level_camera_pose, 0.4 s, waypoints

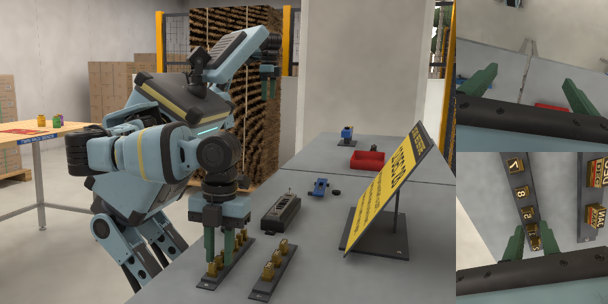R -14 358 751, 0 100 0, 93 0 -36, 27. L 161 104 1652, 0 100 0, 35 0 94, 110. Base. Camera 393, 0 20 98, 100 -1 0
R497589438500600500593500464027 L540526663500600500535500594110 B500500500

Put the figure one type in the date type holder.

R497589438500600500593500464007
